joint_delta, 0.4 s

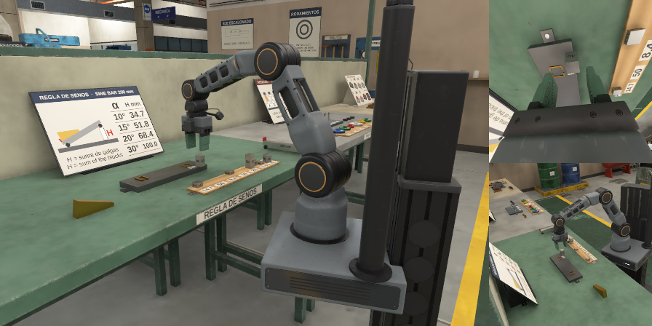R joints 25 22 89 0 69 -95, 494 -203 93, 0 0 -100, -94 34 0, 50. Torso joints 389. Base. Camera 27 886 363, 25 -93 -27, -96 -26 0

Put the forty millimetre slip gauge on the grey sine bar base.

R505495516499490493500 B500500500
